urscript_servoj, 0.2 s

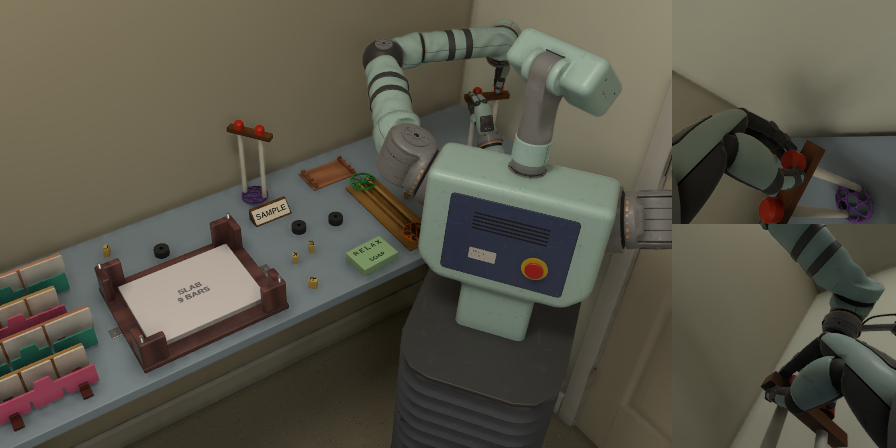R joints 59 -5 -59 56 -91 -58 156, 562 212 198, 82 57 0, 0 0 100, 1, tips 13 29 104, 13 48 106, 6 38 52. L joints 95 54 -73 93 92 -94 100, 602 153 224, 0 0 -100, -99 -17 0, 16, tips 12 -23 105, 20 -53 105, 6 -52 105. Torso joints 252. Base. Camera -1104 -79 1221, 70 28 -66, 37 -93 0
servoj([1.0288, -0.0806, -1.0276, 0.9805, -1.5857, -1.0165, 2.7152]) # right
rq_move(251) # right
set_thumb([0.013, 0.029, 0.104]) # right
set_index([0.013, 0.048, 0.106]) # right
set_middle([0.006, 0.038, 0.052]) # right
servoj([1.6551, 0.9448, -1.2807, 1.6197, 1.6002, -1.6386, 1.7485]) # left
rq_move(204) # left
set_thumb([0.012, -0.023, 0.105]) # left
set_index([0.020, -0.053, 0.105]) # left
set_middle([0.006, -0.052, 0.105]) # left
set_torso([0.252])
set_base([0.000, 0.000, 0.0000])

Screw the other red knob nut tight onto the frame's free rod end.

servoj([1.0285, -0.0808, -1.0274, 0.9806, -1.5845, -1.0150, 2.7132]) # right
rq_move(255) # right
set_thumb([0.017, 0.059, 0.089]) # right
set_index([0.021, 0.015, 0.086]) # right
servoj([1.6021, 0.9740, -1.2237, 1.6270, 1.5795, -1.5251, 1.5100]) # left
rq_move(251) # left
set_thumb([0.014, -0.037, 0.101]) # left
set_index([0.019, -0.046, 0.103]) # left
set_middle([0.005, -0.044, 0.101]) # left
set_base([0.000, 0.000, -0.0002])
